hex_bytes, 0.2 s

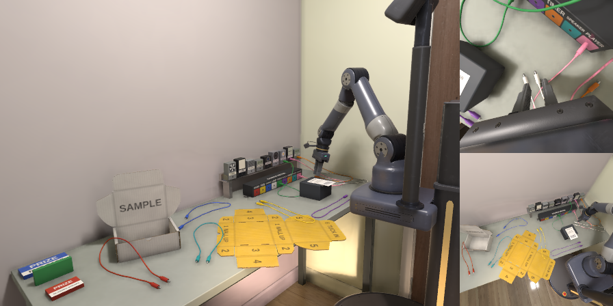R 450 480 1704, -20 98 -2, -13 0 99, 25. Base. Camera 549, -1 20 98, 100 4 0

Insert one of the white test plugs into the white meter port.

7FE7FF832800800800C57800800800
